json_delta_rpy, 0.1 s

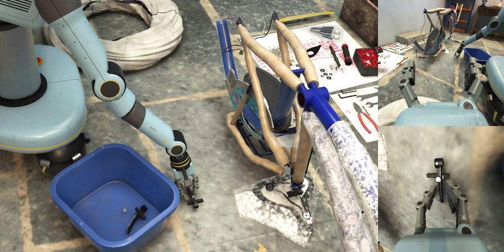R 506 -411 23, 22 -18 -96, -97 -1 -22, 22. L 470 355 403, 39 -92 -7, -92 -39 7, 104. Camera 96 -1492 1495, 24 67 -70, 96 -29 5

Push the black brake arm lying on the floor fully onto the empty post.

{"right": {"position": {"x": 0.2, "y": -0.2, "z": -0.6}}}
